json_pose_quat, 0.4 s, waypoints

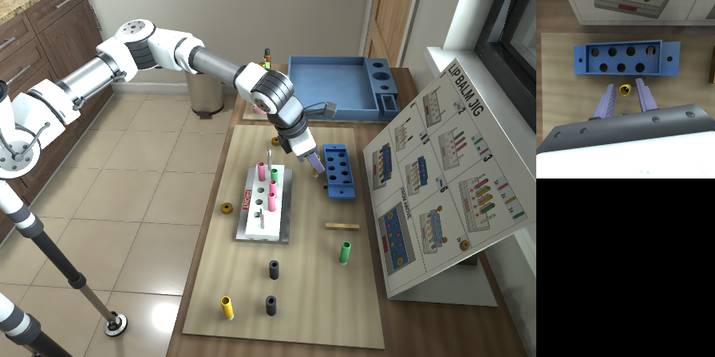R 848 -153 56, 44 -11 -89, -23 -97 0, 36. Camera 509 -675 612, 27 66 -70, 92 -40 -3
{"arm": {"position": [0.848, -0.153, 0.056], "rotation": [0.029, 0.966, -0.111, 0.232], "gripper": 0.036}}

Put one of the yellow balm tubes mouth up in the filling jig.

{"arm": {"position": [0.848, -0.153, 0.055], "gripper": 0.011}}
